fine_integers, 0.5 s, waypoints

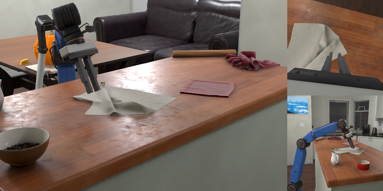R 515 -717 1131, 35 -29 -89, -64 -77 1, 23. Camera 749 -2117 1568, -4 95 -31, 100 3 -1
51502,-71725,113076,27342,-9795,6525,2268

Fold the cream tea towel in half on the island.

51317,-80819,111163,25562,-11753,7053,2568
